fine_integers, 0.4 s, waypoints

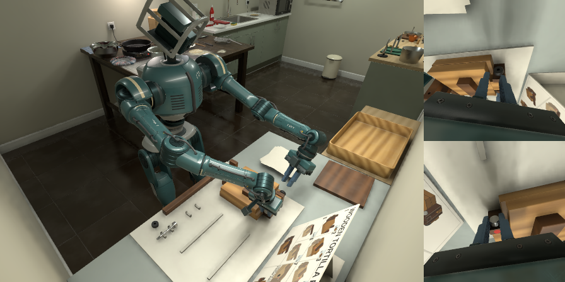R 604 -52 58, -2 33 -94, -100 -5 0, 21. L 595 103 97, -13 -45 -88, 94 -34 3, 22. Base. Camera 868 -633 824, -56 59 -59, 72 69 1
60358,-5153,5820,-20898,19927,3599,2072,59532,10337,9723,22828,15924,-5469,2230,0,0,0

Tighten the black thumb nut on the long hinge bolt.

60382,-5129,5851,-20871,19912,3628,1105,59450,10787,10076,25895,13831,-3489,1630,-6,-3,-1
